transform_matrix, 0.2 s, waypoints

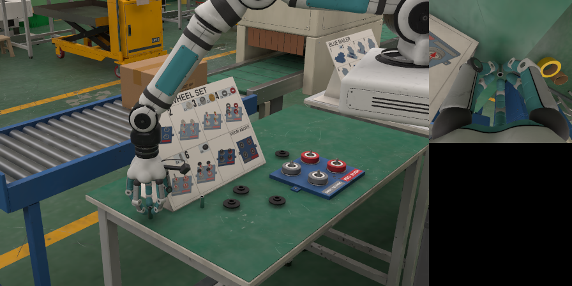R 621 248 37, 0 0 -100, 62 79 0, 26, tips 0 -21 147, 20 -6 147, 12 17 146, -12 17 147, -20 -6 147. Base. Camera -46 1240 722, 40 -83 -39, -90 -44 1
matrix: -0.787 0.617 -0.003 0.621 0.617 0.787 0.003 0.248 0.004 0.001 -1.000 0.037; gripper: 0.026; thumb: 0.000 -0.021 0.147; index: 0.020 -0.006 0.147; middle: 0.012 0.017 0.146; ring: -0.012 0.017 0.147; little: -0.020 -0.006 0.147
base: 0.000 0.000 0.000

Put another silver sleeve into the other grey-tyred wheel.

matrix: -0.787 0.617 -0.002 0.621 0.617 0.787 0.004 0.248 0.004 0.002 -1.000 0.036; index: 0.021 -0.007 0.147; middle: 0.012 0.017 0.147; ring: -0.013 0.018 0.146
